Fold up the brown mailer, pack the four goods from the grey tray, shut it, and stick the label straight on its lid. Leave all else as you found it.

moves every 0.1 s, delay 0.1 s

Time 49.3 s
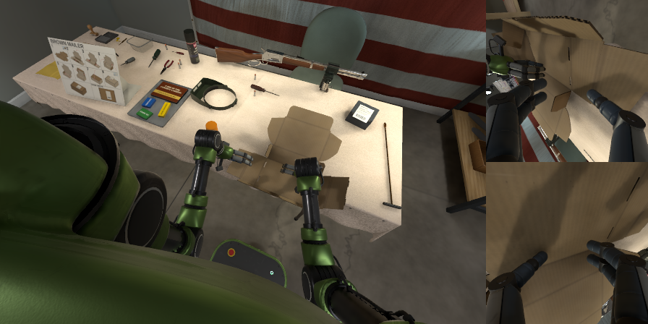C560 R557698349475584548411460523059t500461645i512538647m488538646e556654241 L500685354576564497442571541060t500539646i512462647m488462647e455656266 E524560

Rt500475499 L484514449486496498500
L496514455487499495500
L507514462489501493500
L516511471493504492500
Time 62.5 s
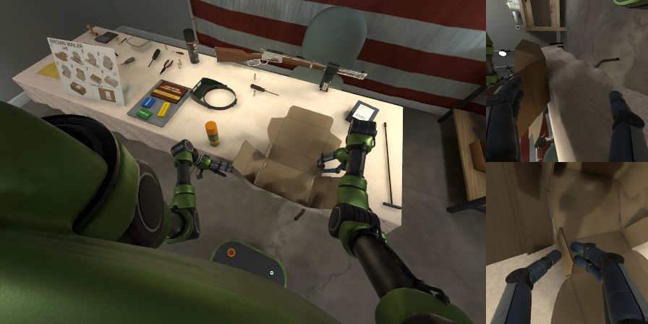C560 R590688349447585498422452541014t500483646i512513647m488516646e576635277 L480708356591535477470593522126t500575646i512426646m488426647e452655282 E524560

Rt500505500i500494500m500495500 L501494515496499502500
Rt500505500i500494499m500495500 L501494514496499502500
Rt500505500m500495500 L501495511497499502500
Rt500500499i500498499m500495500 L501496508
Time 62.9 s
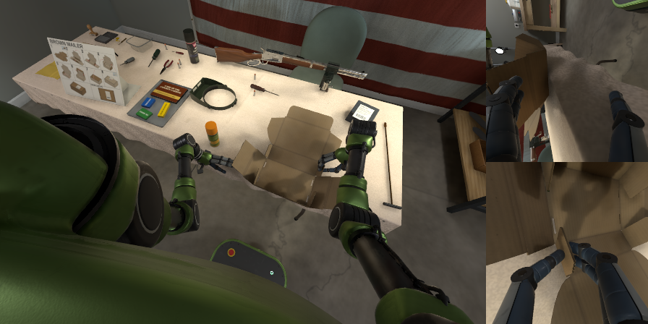C560 R590688349447585498422452541003t500489646i512507647m488510647e576635276 L480706361590537475467593517126t500575646i512426646m488426647e451654288 E524560

Rt500500499m500495500 L501497504499500501500
Rt500512495i500491496m500493497
Rt500522489i500484492m500488493
Rt500529483i500479488m500482489
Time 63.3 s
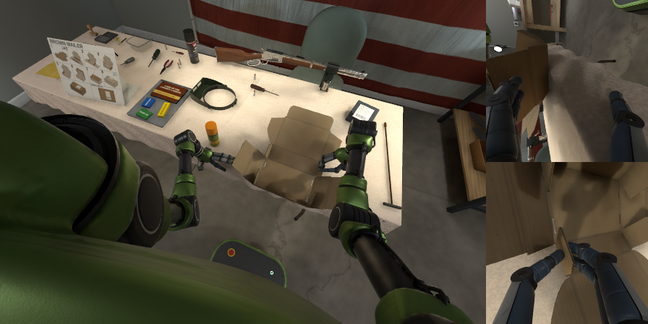C560 R590688349447585498422452541000t500489646i512506647m488507647e576635276 L481705363589537475465593515126t500575646i512426646m488426647e451653290 E524560

Rt500526484i500478488m500481489
Rt500524486
hold
Rm500480489
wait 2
R498498496505500498500
R496498493510500496500
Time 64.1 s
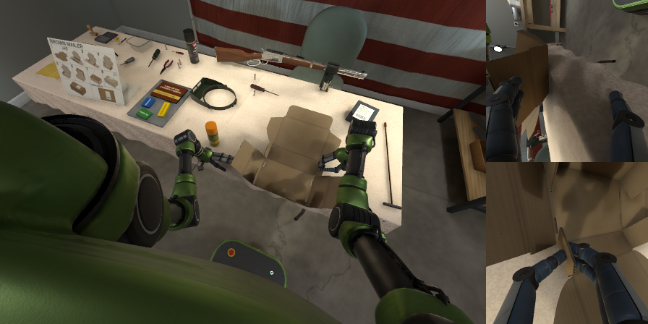C560 R590688349447585498422452541000t500492644i512506646m488507646e576635276 L481705363589537475465593515126t500575646i512426646m488426647e451653290 E524560

R493498490515500493500
R491498489517501490500
R489498488520502487500
R488499487522503485500
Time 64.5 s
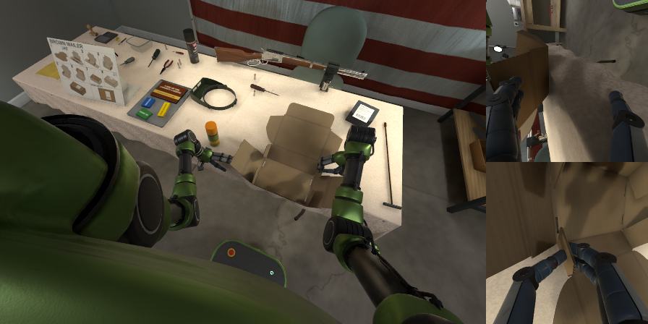C560 R588688347454588511419453534000t500492644i512506646m488507646e571643267 L481705363589537475465593515126t500575646i512426646m488426647e451653290 E524560

R488501484523505484500
R490504482522506486500
R490505481518507488500
R490505483513507490500
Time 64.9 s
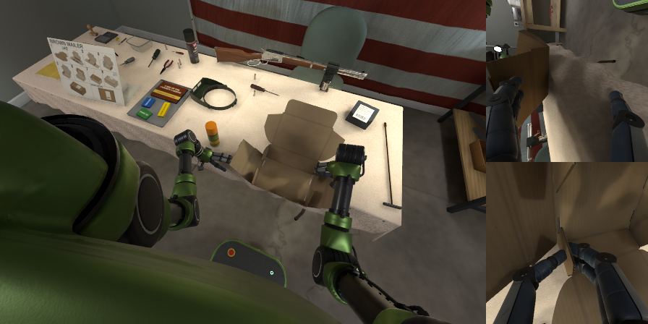C560 R585688343471589536412461527000t500492644i512506646m488507646e563652247 L481705363589537475465593515126t500575646i512426646m488426647e451653290 E524560

R489506486508506493500
R489507490503506495500
R492509491500507498500
R493511492498507499500
